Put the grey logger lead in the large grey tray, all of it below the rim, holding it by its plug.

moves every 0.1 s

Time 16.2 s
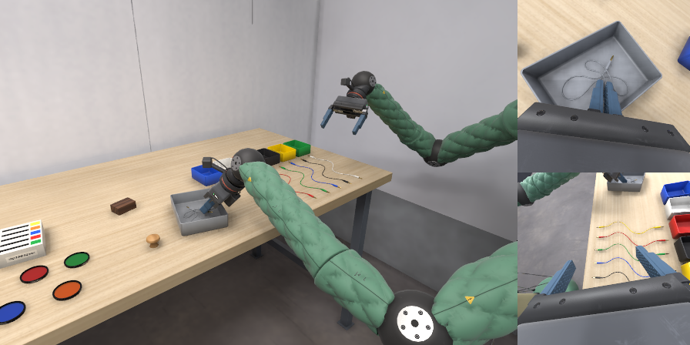C523 R567580528450563441423500564110e693620584 L459621462440575527541500591005e564609347

hold
hold
hold
L501498499500500500517
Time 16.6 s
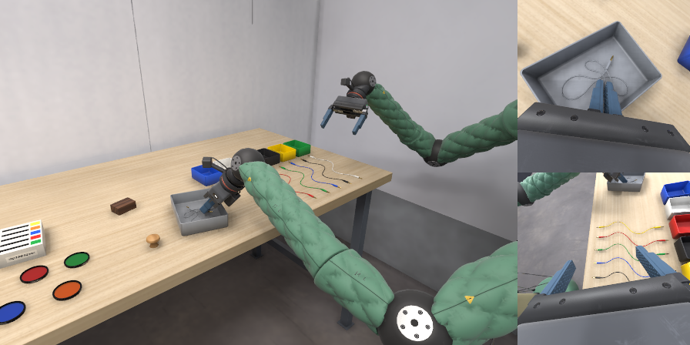C523 R567580528450563441423500564110e693620584 L459621462440575527541500591005e564609347

hold
hold
hold
L502497498
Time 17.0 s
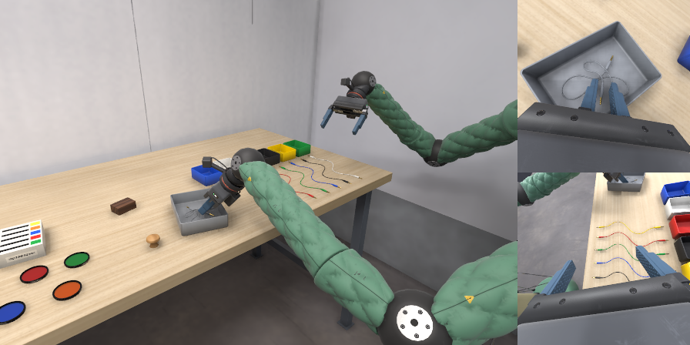C523 R567580528450563441423500564110e693620584 L459621462440575527541500591022e564609347

L505492497
L510485495
L515476492
L518468491501500501513
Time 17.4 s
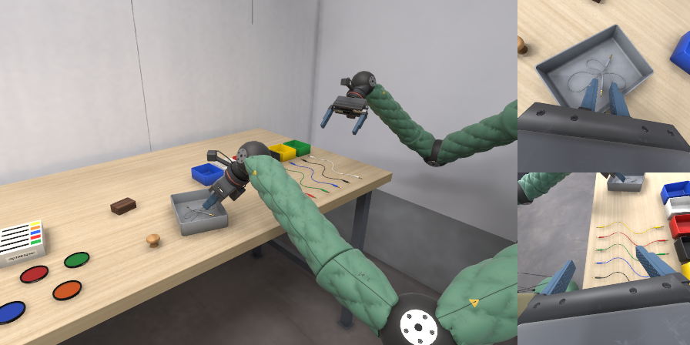C523 R567580528450563441423500564110e693620584 L464614460440575527541500591022e564608344

L519457491502500503500
L517454492503500505540e498495492
L512455493503500507540e498495495
R500499499 L508463496503500506532e498495499
